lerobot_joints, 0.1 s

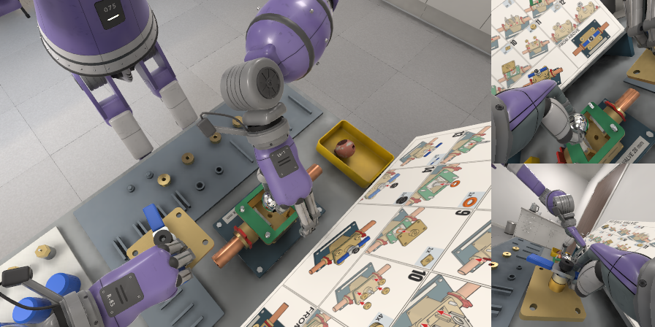R joints 112 50 -122 72 -3 58 82, 519 -184 143, -7 46 -89, 25 87 43, 0, tips 16 45 121, 24 51 124, 5 41 118, -11 43 56. L joints 93 26 -88 99 34 -69 69, 554 -2 111, 8 0 -100, -97 21 -8, 48, tips 15 -16 124, 17 -52 126, 4 -106 125, -12 -107 122. Torso joints 472. Base. Camera 655 -160 605, -37 30 -88, 66 75 -2
{"right_j1.pos": 112.5, "right_j2.pos": 50.5, "right_j3.pos": -122.1, "right_j4.pos": 71.6, "right_j5.pos": -3.3, "right_j6.pos": 57.9, "right_j7.pos": 82.3, "right_grip.pos": 0, "right_thumb_x.pos": 16.1, "right_thumb_y.pos": 45.2, "right_thumb_z.pos": 120.7, "right_index_x.pos": 24.1, "right_index_y.pos": 51.2, "right_index_z.pos": 123.6, "right_middle_x.pos": 5.2, "right_middle_y.pos": 40.9, "right_middle_z.pos": 118.3, "right_ring_x.pos": -10.9, "right_ring_y.pos": 43.3, "right_ring_z.pos": 55.8, "left_j1.pos": 93.2, "left_j2.pos": 25.9, "left_j3.pos": -88.3, "left_j4.pos": 99.0, "left_j5.pos": 34.2, "left_j6.pos": -69.3, "left_j7.pos": 69.3, "left_grip.pos": 50, "left_thumb_x.pos": 14.9, "left_thumb_y.pos": -16.2, "left_thumb_z.pos": 124.0, "left_index_x.pos": 16.5, "left_index_y.pos": -51.6, "left_index_z.pos": 125.6, "left_middle_x.pos": 4.1, "left_middle_y.pos": -105.9, "left_middle_z.pos": 125.2, "left_ring_x.pos": -12.1, "left_ring_y.pos": -107.1, "left_ring_z.pos": 121.7, "t1.pos": 471.6, "forward.pos": 0.0, "left.pos": 0.0, "turn_left.pos": 0.0}

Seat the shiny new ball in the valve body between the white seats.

{"right_j1.pos": 112.9, "right_j2.pos": 50.5, "right_j3.pos": -122.3, "right_j4.pos": 71.7, "right_j5.pos": -3.4, "right_j6.pos": 58.1, "right_j7.pos": 83.0, "right_grip.pos": 0, "right_thumb_x.pos": 17.1, "right_thumb_y.pos": 71.2, "right_thumb_z.pos": 107.6, "right_index_x.pos": 17.9, "right_index_y.pos": 30.2, "right_index_z.pos": 112.7, "right_middle_x.pos": 4.1, "right_middle_y.pos": 34.6, "right_middle_z.pos": 113.3, "right_ring_x.pos": -10.8, "right_ring_y.pos": 43.7, "right_ring_z.pos": 56.5, "left_j1.pos": 91.8, "left_j2.pos": 25.8, "left_j3.pos": -88.7, "left_j4.pos": 98.6, "left_j5.pos": 32.8, "left_j6.pos": -68.5, "left_j7.pos": 69.8, "left_grip.pos": 34, "left_thumb_x.pos": 15.7, "left_thumb_y.pos": -24.8, "left_thumb_z.pos": 123.1, "left_index_x.pos": 17.2, "left_index_y.pos": -45.2, "left_index_z.pos": 124.0, "left_middle_x.pos": 4.2, "left_middle_y.pos": -106.1, "left_middle_z.pos": 125.1, "left_ring_x.pos": -12.0, "left_ring_y.pos": -106.2, "left_ring_z.pos": 121.6, "t1.pos": 471.9, "forward.pos": 0.1, "left.pos": 0.0, "turn_left.pos": 0.0}
